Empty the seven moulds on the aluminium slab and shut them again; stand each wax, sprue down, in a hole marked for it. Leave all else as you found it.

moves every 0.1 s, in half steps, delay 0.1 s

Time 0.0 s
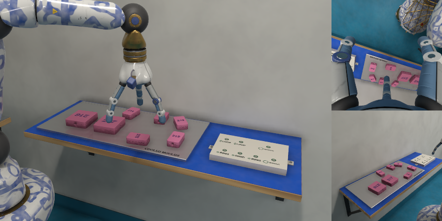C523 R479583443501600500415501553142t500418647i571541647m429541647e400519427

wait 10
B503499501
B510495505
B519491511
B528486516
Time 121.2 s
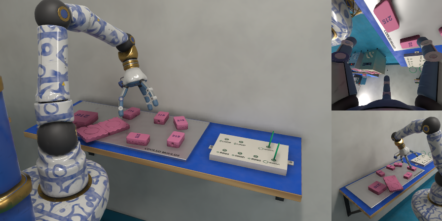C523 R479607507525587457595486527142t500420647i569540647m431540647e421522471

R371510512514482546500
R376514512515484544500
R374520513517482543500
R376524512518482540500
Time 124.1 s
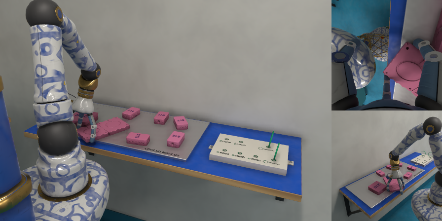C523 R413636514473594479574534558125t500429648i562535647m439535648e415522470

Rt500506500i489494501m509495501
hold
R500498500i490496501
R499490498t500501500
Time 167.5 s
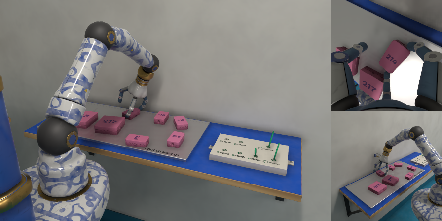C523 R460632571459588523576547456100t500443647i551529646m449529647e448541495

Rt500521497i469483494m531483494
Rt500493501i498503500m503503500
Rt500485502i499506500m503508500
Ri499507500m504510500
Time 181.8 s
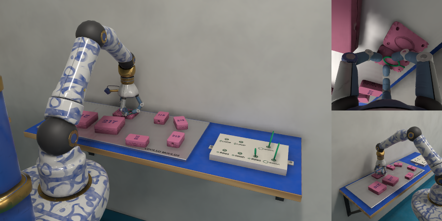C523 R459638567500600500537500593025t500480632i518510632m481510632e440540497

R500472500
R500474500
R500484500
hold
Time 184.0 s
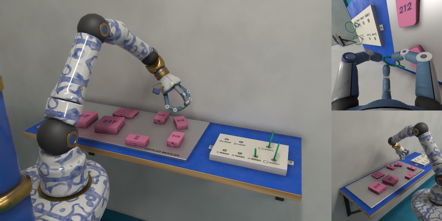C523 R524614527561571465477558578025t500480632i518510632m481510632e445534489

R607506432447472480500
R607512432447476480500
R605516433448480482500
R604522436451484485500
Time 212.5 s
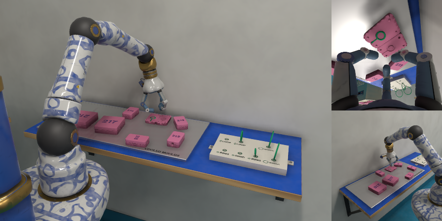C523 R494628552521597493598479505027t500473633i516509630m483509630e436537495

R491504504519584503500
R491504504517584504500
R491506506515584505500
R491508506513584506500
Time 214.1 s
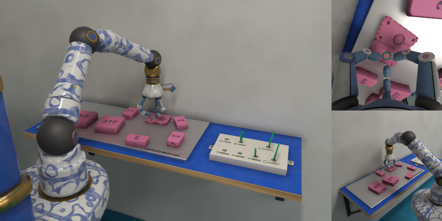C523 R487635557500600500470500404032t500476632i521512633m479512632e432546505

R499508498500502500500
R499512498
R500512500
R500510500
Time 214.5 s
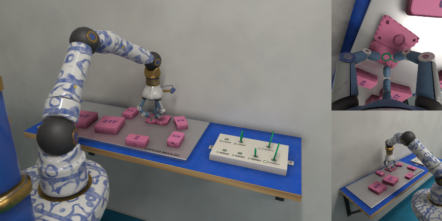C523 R487638557500600500470500405032t500476632i521512633m479512632e432546505

R500510500
R500510500
R500510500
R500508500
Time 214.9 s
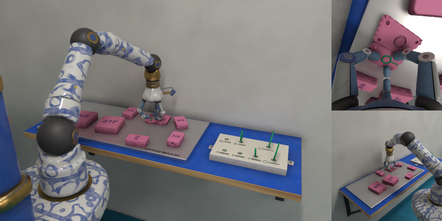C523 R487640557500600500470500405032t500476632i521512632m479512632e432547506

R500498500
R500498500t500500501m500500501
hold
hold
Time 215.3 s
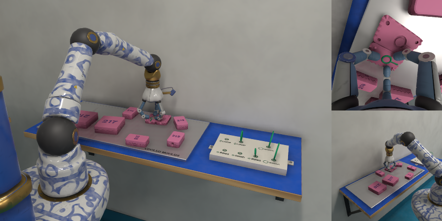C523 R487640557500600500470500405032t500476632i521512633m479512632e432547506

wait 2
R500504500t500505500i496498500m504497500
R500506500502500499500i491495500
Ri496497500m504497500
R500506500498500501500t500503500i496497500m504498500
R500504500498500501500t500503500i496498500m504498500
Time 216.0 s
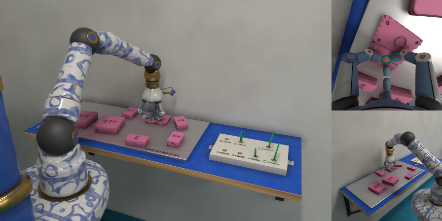C523 R487640557500600501470501405023t500480633i516509633m482510633e432547506

Rt500503500m504498500
Rt500504500m501499500
Rt500500499i498499499m502499499
Rt500501499i498499498m503499498
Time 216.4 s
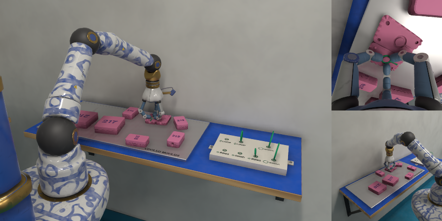C523 R487640557500600501470500405019t500482633i514508633m484509633e432547506

R499502498
hold
Rm502499499
R500500500
R500498500
R500496500
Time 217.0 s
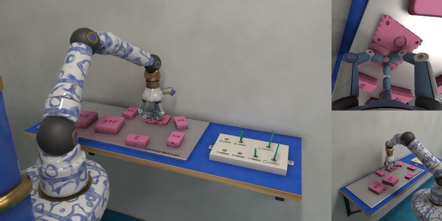C523 R487640557500600500470500405019t500482632i514508632m485509633e432547506

R500490500
R500484500
R500480500
R500474500
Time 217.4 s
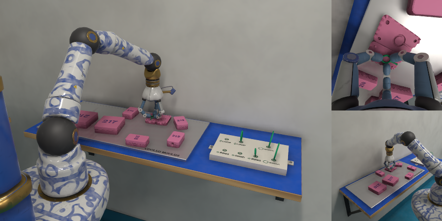C523 R487638557500600500470500405019t500482633i514508632m485509633e432546505

R500472500
R500482500
R500492500
hold
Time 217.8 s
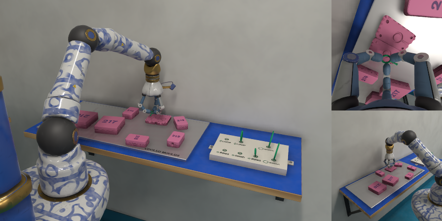C523 R487633557500600500470500405019t500482633i514508632m485509633e432545504

hold
R514476486497492499500
R530452471496478495500
R541452456492454490500
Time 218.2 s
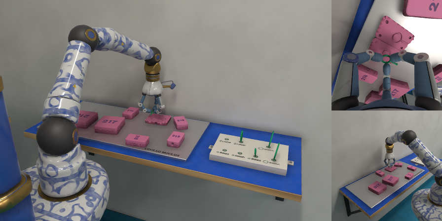C523 R488631556500600500472500404019t500482633i514508632m485509633e432544503

R549464449486432486500
R550474448482420486500
R547480449480418486500
R545484455476418488500
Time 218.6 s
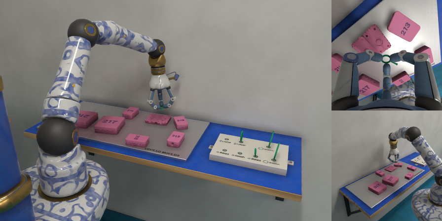C523 R498622545511599493517492402019t500482633i514508632m485509633e434538497

R545488455472420489500
R545490455468422491500
R542492453467422493500
R541492456464424495500
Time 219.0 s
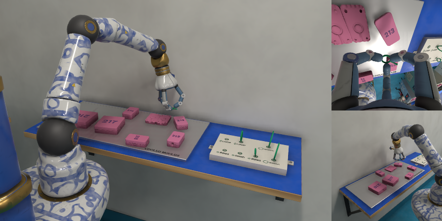C523 R509619535526595485568471432019t500482633i514508632m485509633e435535493

R541494456462424496500
R541496456459426499500
R541496456455428500500
R542498458453430501500
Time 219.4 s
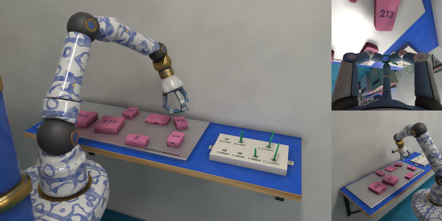C523 R518618525540589478590457490019t500482633i514508632m485509633e437533490

R541498456451432502500
R541498456448432503500
R540500459446434504500
R541502456445438507500
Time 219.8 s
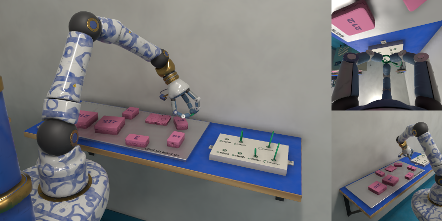C523 R528617515552580471580466550019t500482633i514508632m485509633e438532488

R543502455441440508500
R542502458439442509500
R541504456437446510500
R543504455435448510500
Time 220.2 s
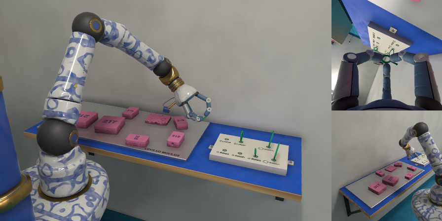C523 R537618506563569464547502588019t500482633i514508632m485509633e441533488

R543506455433450511500
R542506453432452512500
R542508453430456514500
R544512453429458515500
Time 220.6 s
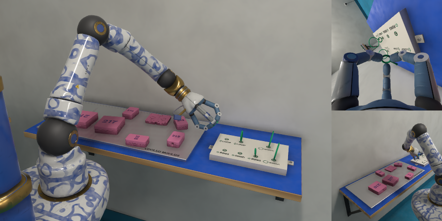C523 R547618496573555459510550586019t500482633i514508632m485509633e444536491

R546514452427462516500
R549518449427466516500
R550526446429468515500
R545538450446478510500
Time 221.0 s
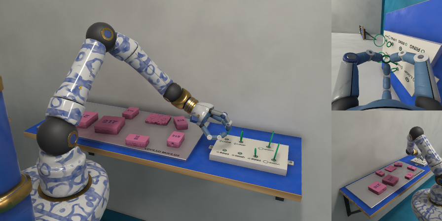C523 R558621485580540455481587545019t500482633i514508632m485509633e449542496

R536544460466488507500
R521530477484494504500
hold
hold
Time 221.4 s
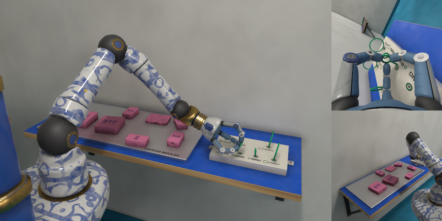C523 R566629477583532454472595516019t500482633i514508632m485509633e456552502

R500500500
R503502501
R510506515
R519512527
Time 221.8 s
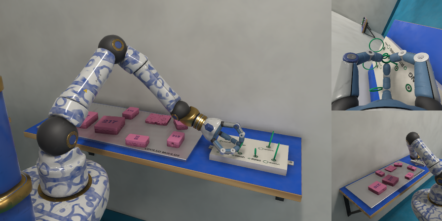C523 R566629477583532454472595516019t500482633i514508632m485509633e456552502

R517514521
R509510507
R502504499
R501502497
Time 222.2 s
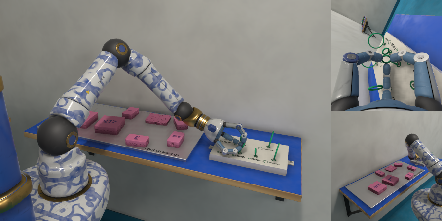C523 R569631480583532454472595516019t500482633i514508632m485509633e458556503

hold
R500500500
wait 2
R500502500
R500504500
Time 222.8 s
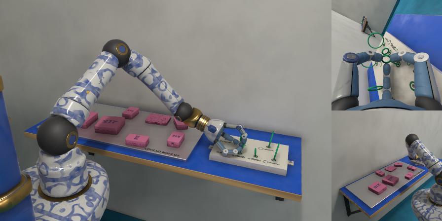C523 R569632480583532454472595516019t500482633i514508632m485509633e458556503

hold
R500502500
R500502500
R500502500
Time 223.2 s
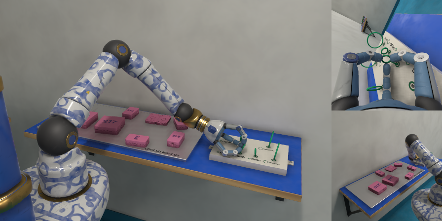C523 R569632480583532454472595516019t500482633i514508632m485509633e459557504

hold
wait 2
R499502498
hold
R500502500
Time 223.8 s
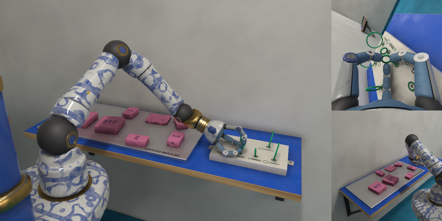C523 R569633480583532454472595516019t500482633i514508632m485509633e459557504

hold
R500502500
hold
hold
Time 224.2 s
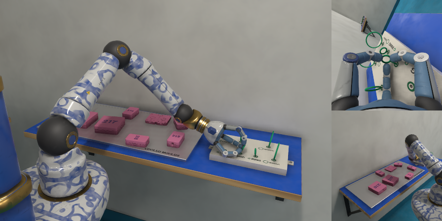C523 R569633480583532454472595516019t500482633i514508632m485509633e459557504

R500500500
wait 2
Rt500501499i499500500m501499499
Rt500501500i499500500m501500500
Rt500499500i501501500m499501500
Rt500498500i502501500m498501500
Rt500497500i503501500m497502500
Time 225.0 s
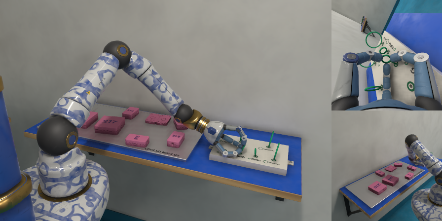C523 R569633480583532454472595516019t500482633i514508633m485509633e459557504

Rt500494500i506503500m495503500
Ri505503500
Rt500497500i504503500
hold
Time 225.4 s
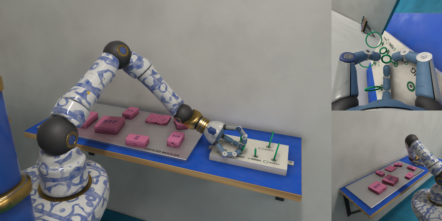C523 R569633480583532454472595516029t500476633i519511632m480511633e459557504

Rm499501500
R500500500503498507500m499501500
R500498500510498520500
R502496499516496530500
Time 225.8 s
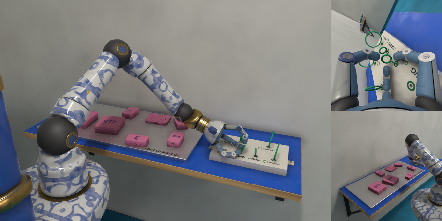C523 R569634480582536455468593517033t500475633i521512633m479512632e459556503

R506496498519496533500
R506498498518494534500
R504500499518492534500
R500502500515490528500
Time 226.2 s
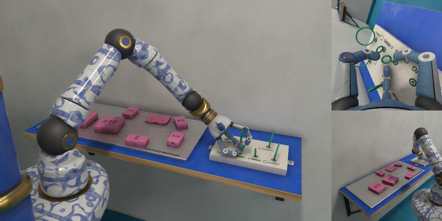C523 R569634480571560464446580527033t500475633i521512633m479513632e464545490

R496502501511490522500
R489504504508490516500
R483502507505490513500
R481494507504494511500
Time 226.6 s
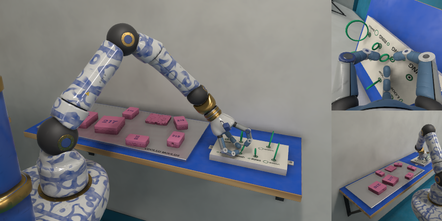C523 R568635481564573474433569528033t500475633i521512633m479513632e468540478

R483488507506498515500
R482476509507500519500
R475464512509500522500
R460458520509500524500
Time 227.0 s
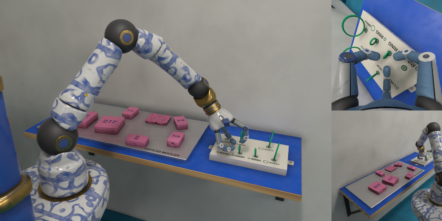C523 R563631483555580478425559529033t500475633i521512633m479513632e468536471

R445458530509500522500
R449470529506500515500
R474488515503500507500
hold
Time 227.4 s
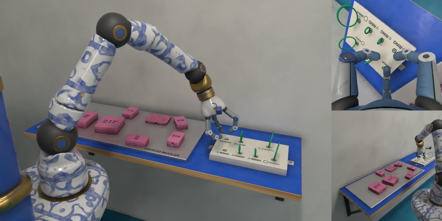C523 R553624489545588483418548532033t500475633i521512633m479513632e464531464

hold
hold
R488480518t500495500i505503500m495502500
R474464538501500502500t500490503i510506504m490505504
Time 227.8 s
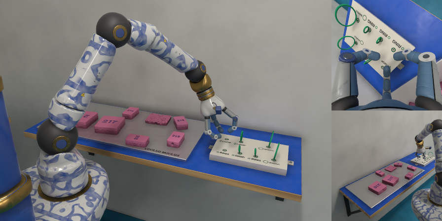C523 R553624489544588483418547532033t500475633i521512633m479513632e464531464

R454462563501500504500t500488508i514508511m488506510
R442472583502498506500t500485513i515509513m488507512
R435478596500498506500t500483510i513507508m485509509
R432486600500498506500t500481505i515509504m483510505
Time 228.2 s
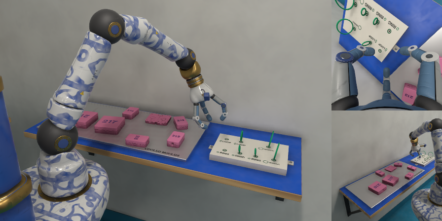C523 R542617504542590485416544532067t500459643i537522644m465520643e459529466

R431492602503498507500t500481501i516509501m482511502
R430498601503498507500
R428504601503498507500t500492500
R430508601503498507500i503502500
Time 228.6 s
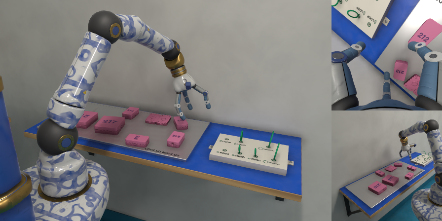C523 R526615526537592486414540531108t500438646i553531646m446531647e456531474

R433514597503498507500
R437524591502498506500
R450534571501498504500
R468538545
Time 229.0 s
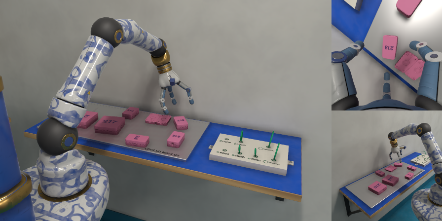C523 R512619547533594488411535530112t500436647i555532646m445532646e455536485

R483526524503500501500
R495508509503500501500
R500500500
hold
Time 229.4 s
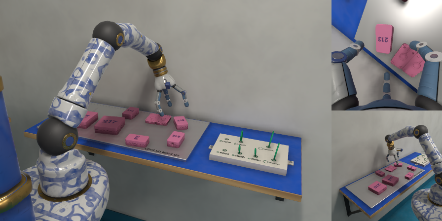C523 R509624551532594489411534531112t500436647i555532646m445532646e455540489

R501504497
R500524500500498500500
R501546502500496500500
R499550503500496500500
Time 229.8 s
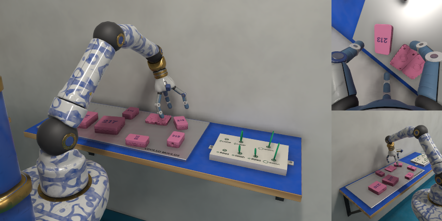C523 R509626551532594489411534530112t500436647i555532646m445532646e456540490

R500542500
R500530500
R500516500
R500508500
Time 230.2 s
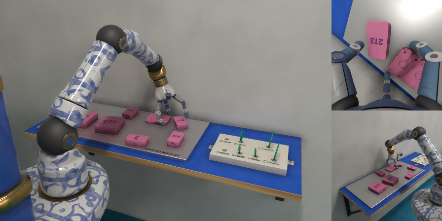C523 R509636551532594489410534529112t500436647i555532646m445532646e457543492

R500502500
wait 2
Rt500507500i495497500m505497500
R500500500499500498500
Ri495497500
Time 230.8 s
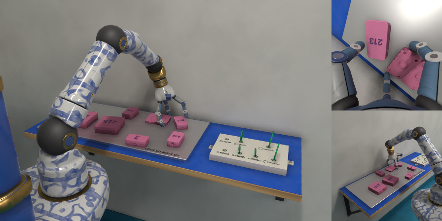C523 R509636551533594490411534529106t500440647i553531646m447531646e457543492

R500500500500500500500t500501500i495497500m505497500
hold
Rt500501500i500499500
Rt500502500m501500500
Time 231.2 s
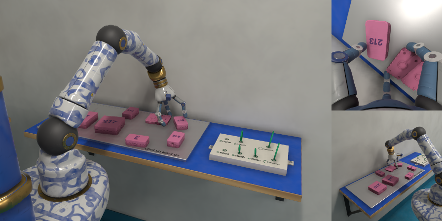C523 R509636551533594490411535529098t500442647i549529646m451528646e457543492

R500498500t500499500i498499500m501499500
R500494500t500499500i495498500m504498500
R500490500t500499500
R498486501t500502500i495498500m505497500
R496482501
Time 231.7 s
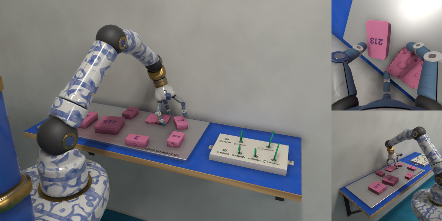C523 R509635551533594489411535529097t500443647i549528646m452528646e457543492

R493476503
R488472503
R484472504
R481476505
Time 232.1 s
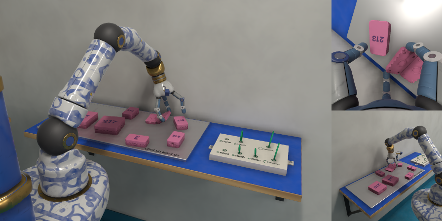C523 R507630552533594490411535529095t500444647i549527646m452526646e455541491

R477480507
R473484508
R469492510
R469496510
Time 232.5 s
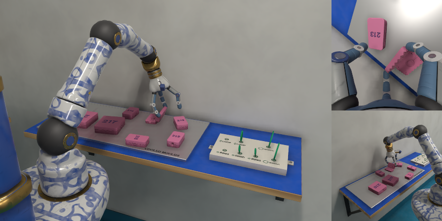C523 R502626553533594490411535529095t500444647i549527646m452526646e453539490

R469502510
R469506510
R474512510
R476518509
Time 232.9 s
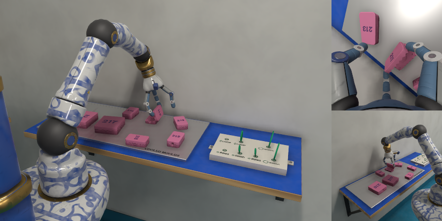C523 R495626556533594490411535529094t500444647i549527646m452525646e450538491

R477522507
R483524505
R488524503
R492520501
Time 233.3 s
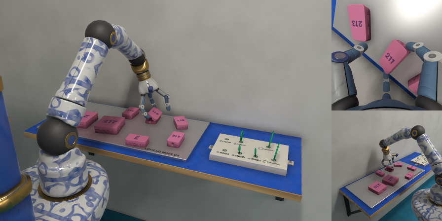C523 R491630557533594490411535529094t500444647i549527646m453525646e449540493

R496518501
R500514500
R500508500
hold
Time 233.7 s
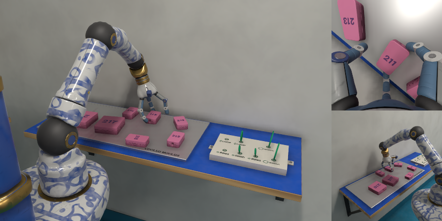C523 R490635558533594490411535529094t500444647i549527646m452526646e449541495

hold
R506496500t500502500i492497500m507498500
R513494501t500511500i482491499m517492499
R518496502t500520498i471484495m528486495
